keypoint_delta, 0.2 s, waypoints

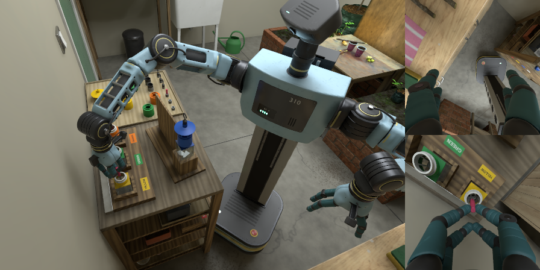R -271 712 470, 0 100 0, 85 0 -52, 4, tips 18 -9 131, 19 12 131, -19 6 130, -19 -5 130. L 413 639 295, 0 100 0, -84 0 54, 112, tips 19 66 131, 19 -66 131, -19 -66 131, -19 66 131. Base. Camera 1708, 4 74 68, 100 -5 0

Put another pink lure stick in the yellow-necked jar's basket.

R500507502505500495498499499t500509496i500486495m500490495r500510496 L500500500 B500500500
